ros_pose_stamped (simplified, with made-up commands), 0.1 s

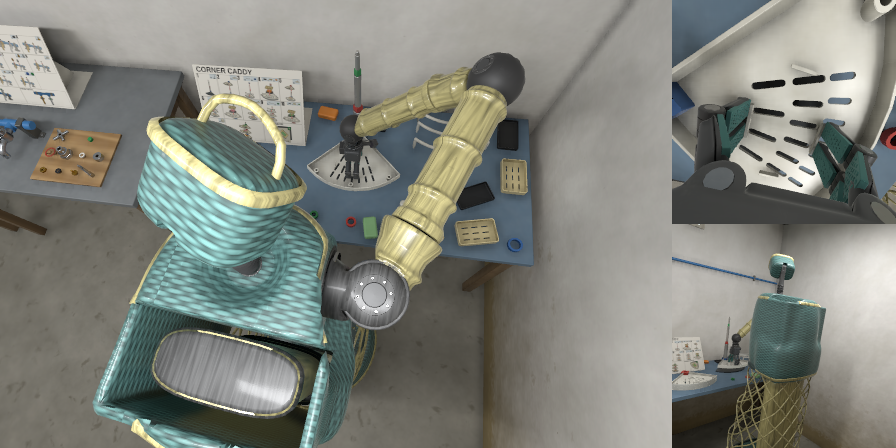R 617 -54 75, 0 0 -100, -100 -9 0, 90. Base. Camera -58 -220 1297, 33 14 -94, 23 -97 -6
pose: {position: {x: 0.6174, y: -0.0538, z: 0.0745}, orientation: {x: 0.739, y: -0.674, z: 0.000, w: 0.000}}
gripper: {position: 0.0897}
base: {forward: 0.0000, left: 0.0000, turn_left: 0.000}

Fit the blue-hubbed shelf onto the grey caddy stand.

pose: {position: {x: 0.6167, y: -0.0536, z: 0.0683}, orientation: {x: 0.739, y: -0.674, z: -0.001, w: 0.000}}
gripper: {position: 0.0749}
